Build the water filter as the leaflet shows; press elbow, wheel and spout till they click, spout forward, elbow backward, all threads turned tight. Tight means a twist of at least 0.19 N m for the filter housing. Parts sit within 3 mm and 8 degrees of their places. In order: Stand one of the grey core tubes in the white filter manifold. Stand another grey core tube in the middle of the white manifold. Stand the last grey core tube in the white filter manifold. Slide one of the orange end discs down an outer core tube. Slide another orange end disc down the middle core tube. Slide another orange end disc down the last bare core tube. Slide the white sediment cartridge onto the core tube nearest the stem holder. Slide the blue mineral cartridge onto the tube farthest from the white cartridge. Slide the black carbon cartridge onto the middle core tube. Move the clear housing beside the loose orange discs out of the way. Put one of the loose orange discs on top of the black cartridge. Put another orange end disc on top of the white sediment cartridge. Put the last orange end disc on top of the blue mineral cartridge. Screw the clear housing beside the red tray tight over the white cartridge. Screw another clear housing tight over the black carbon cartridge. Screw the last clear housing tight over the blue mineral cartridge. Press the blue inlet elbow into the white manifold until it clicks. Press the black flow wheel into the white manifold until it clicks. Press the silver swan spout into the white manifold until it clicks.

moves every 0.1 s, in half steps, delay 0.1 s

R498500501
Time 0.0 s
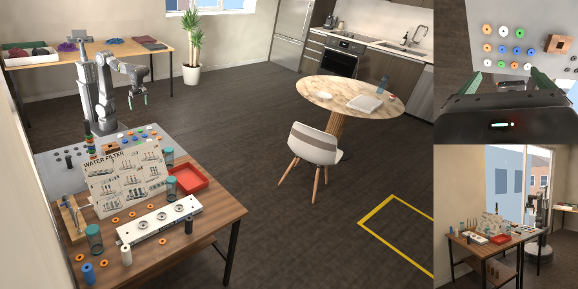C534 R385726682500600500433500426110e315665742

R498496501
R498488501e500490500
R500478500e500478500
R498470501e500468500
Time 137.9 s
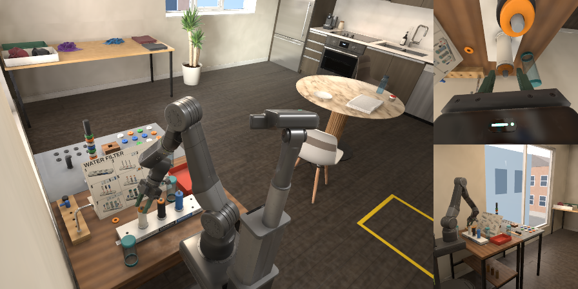C534 R433749471463584460574500433047e482616462

R502474499
R501452497
R501434497
R482448505504486498503
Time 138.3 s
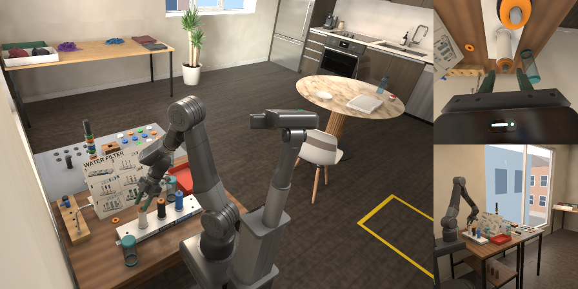C534 R433744471463584460574500433047e486614459

R447486516508458494500
R418526524512438492505
R409550528514432493500
R413562528515434495504
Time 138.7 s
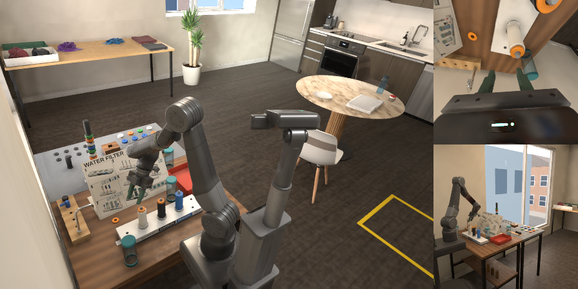C534 R423739474478587456589500455050e480616459

R415568527514436497500
R421576526513440500500
R433588523513448503500
R452592515511462504500
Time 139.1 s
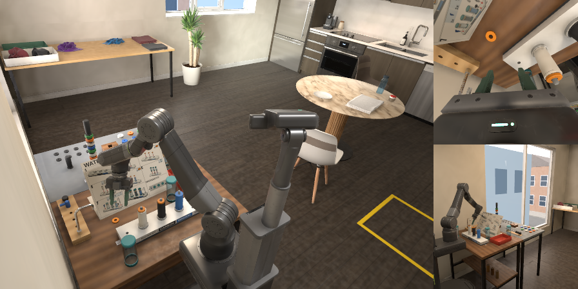C534 R404754480501592461600499502054e455633464

R471588510508478503500
R488570506504490503500
R497546504501496502500
R503524501
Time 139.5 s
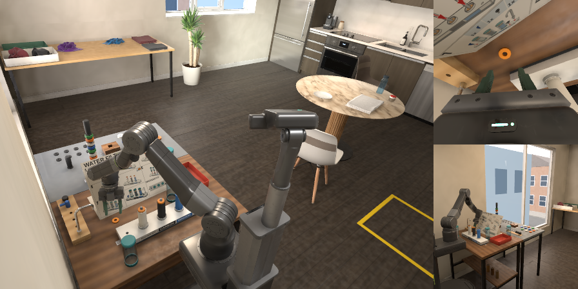C534 R396773483508594466598500522054e442648466

R504510498
hold
hold
hold
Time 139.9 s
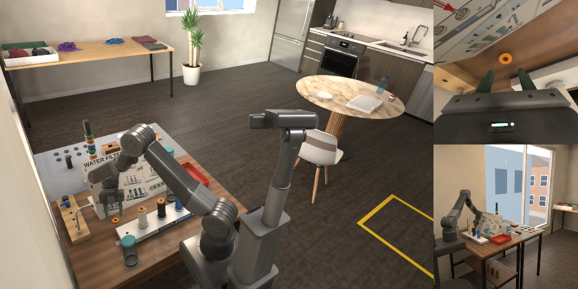C534 R396776483508594467597500522054e440650467

hold
hold
hold
R503498501
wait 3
R503508501
R504520503500500500496
R504534503
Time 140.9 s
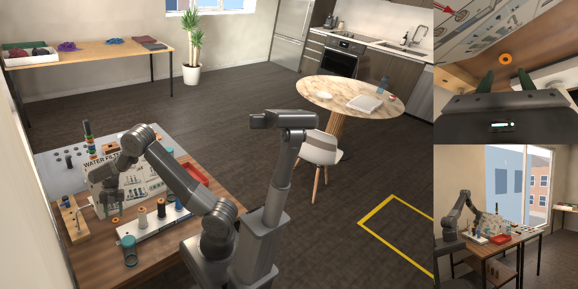C534 R396777483508594467598500522054e440650467

R504542500500500500494
R504536500
R502522499
hold
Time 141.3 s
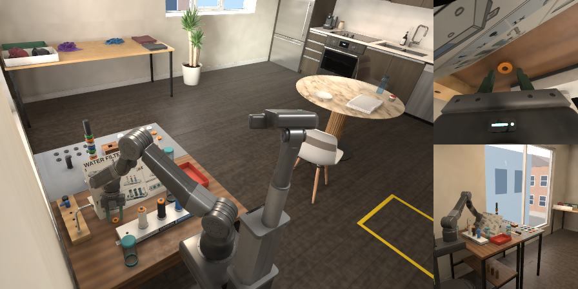C534 R397785484508594466597500522048e437656469

R502500499
R503498501501500502472
hold
hold
